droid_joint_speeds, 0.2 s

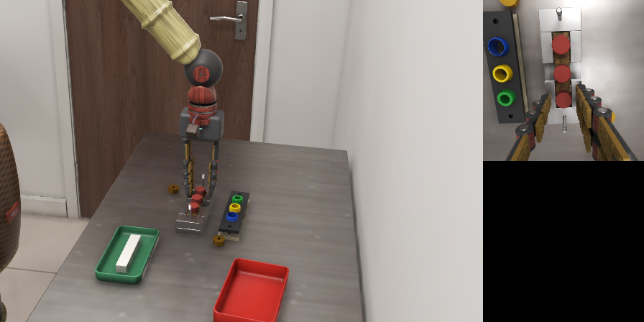R joints -2 25 31 81 0 42 -84, 651 22 59, 0 0 -100, -100 6 0, 36. Torso joints 243. Camera 821 -1220 747, -6 89 -45, 99 9 5

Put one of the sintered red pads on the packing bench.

[0.00, 0.00, 0.00, 0.00, 0.00, 0.00, 0.00, 0.85, 0.000]
